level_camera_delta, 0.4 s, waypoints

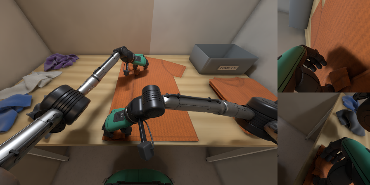R -75 375 123, -2 100 0, -100 -2 0, 45, tips 15 17 125, 21 77 125, 4 77 125, -13 77 122, -28 80 109. L 11 376 577, -1 82 58, -99 5 -9, 45, tips 15 -16 124, 21 -77 125, 4 -77 125, -12 -77 122, -28 -80 109. Base. Head 0 34. Camera 402, 0 74 67, 100 0 0

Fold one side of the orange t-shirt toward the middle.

R502502500500500500499t500500500i500500500m500500500r500501500l500500500 L502501499500500500501t500501500i500500500m500500500r500500500l500500500 B500500500
